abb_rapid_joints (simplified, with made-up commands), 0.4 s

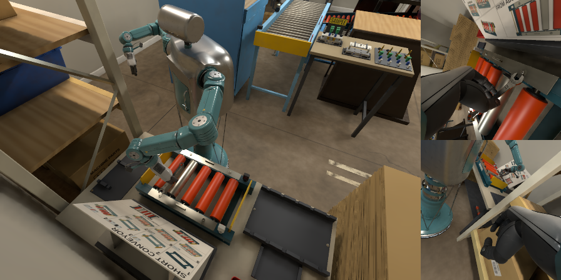R joints 102 109 -96 125 120 -70 -61, 288 -380 196, 0 0 -100, 31 95 0, 9, tips 17 30 106, 18 64 107, 7 44 75. L joints 102 55 -113 89 85 -109 135, 417 429 120, -30 -15 -94, 34 -94 4, 9, tips 16 -34 124, 22 -58 126, 5 -59 125. Torso joints 305. Base. Camera 518 920 941, -35 -55 -76, -85 53 1
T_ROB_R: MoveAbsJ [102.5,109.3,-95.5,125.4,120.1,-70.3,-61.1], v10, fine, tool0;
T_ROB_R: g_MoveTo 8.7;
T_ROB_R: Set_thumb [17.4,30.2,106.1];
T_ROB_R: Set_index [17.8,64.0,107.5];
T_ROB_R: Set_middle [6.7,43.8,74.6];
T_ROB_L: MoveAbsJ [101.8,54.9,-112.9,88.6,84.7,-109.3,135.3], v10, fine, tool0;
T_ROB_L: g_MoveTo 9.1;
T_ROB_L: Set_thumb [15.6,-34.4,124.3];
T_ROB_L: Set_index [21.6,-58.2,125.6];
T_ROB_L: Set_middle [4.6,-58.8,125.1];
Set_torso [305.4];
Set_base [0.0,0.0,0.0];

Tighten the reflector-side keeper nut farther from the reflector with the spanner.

T_ROB_R: MoveAbsJ [102.5,109.3,-95.6,125.3,120.1,-70.3,-61.2], v10, fine, tool0;
T_ROB_R: g_MoveTo 8.5;
T_ROB_R: Set_thumb [17.9,30.2,106.2];
T_ROB_R: Set_index [17.8,64.0,107.4];
T_ROB_R: Set_middle [6.7,43.9,74.7];
T_ROB_L: MoveAbsJ [102.7,53.3,-116.2,86.7,86.1,-108.2,136.2], v40, fine, tool0;
T_ROB_L: g_MoveTo 0.0;
T_ROB_L: Set_thumb [17.2,-45.5,121.1];
T_ROB_L: Set_index [20.2,-50.8,122.5];
T_ROB_L: Set_middle [3.8,-56.2,124.4];
Set_base [-0.1,0.0,0.0];
